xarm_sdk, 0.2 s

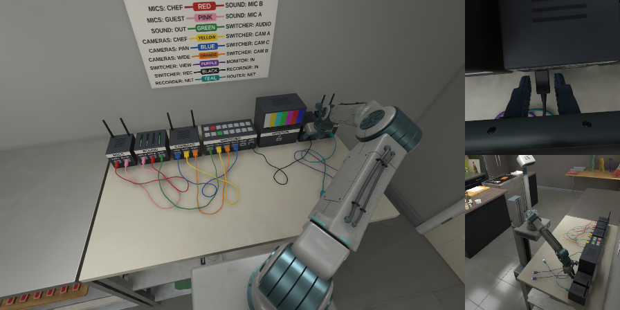R 658 -384 55, 43 -1 -90, -1 -100 1, 28. Base. Camera 1 134 738, 66 -13 -74, -20 -98 0
arm.set_servo_cartesian([658.0, -384.0, 55.2, 179.4, -25.3, -0.2])
arm.set_gripper_position(219)
base.move(0.0, 0.0, 0.0)

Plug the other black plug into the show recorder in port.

arm.set_servo_cartesian([657.6, -383.9, 55.3, 179.5, -25.2, -0.1])
arm.set_gripper_position(238)
base.move(0.1, 0.0, 0.0)
